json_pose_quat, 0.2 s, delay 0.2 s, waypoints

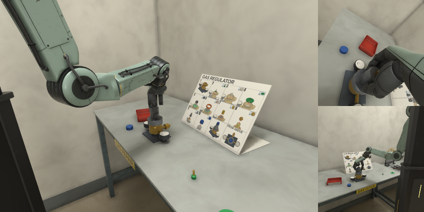R 318 461 925, 0 0 -100, -13 99 0, 35, tips 18 29 148, 31 82 150, 8 83 150, -14 52 68. Base. Camera 365 -385 1235, -3 95 -31, 100 1 -6
{"arm": {"position": [0.318, 0.461, 0.925], "rotation": [0.002, -0.066, 0.998, 0.000], "gripper": 0.035, "thumb": [0.018, 0.029, 0.148], "index": [0.031, 0.082, 0.150], "middle": [0.008, 0.083, 0.150], "ring": [-0.014, 0.052, 0.068]}, "base": [0.000, 0.000, 0.000]}

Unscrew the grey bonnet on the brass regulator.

{"arm": {"position": [0.319, 0.462, 0.926], "rotation": [0.000, -0.227, 0.974, -0.001], "gripper": 0.020, "thumb": [0.019, 0.052, 0.142], "index": [0.030, 0.069, 0.146], "middle": [0.007, 0.072, 0.145], "ring": [-0.014, 0.051, 0.068]}}
